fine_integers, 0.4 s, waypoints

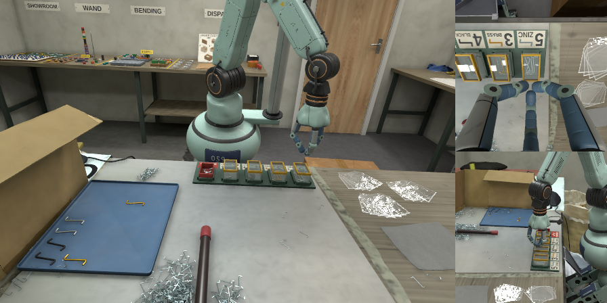R 260 264 120, 0 0 -100, 51 86 0, 7, tips 0 -13 144, 8 5 143, -9 5 143. Base. Camera 1017 14 488, -89 1 -45, -1 100 4
25973,26373,11966,8240,30314,-21,650,0,-1315,14384,848,507,14304,-946,502,14276,0,0,0

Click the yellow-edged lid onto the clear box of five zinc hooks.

29814,26347,15610,8102,30356,-57,6255,0,-3916,14684,3425,2058,14663,-3389,2034,14729,-24,2,0
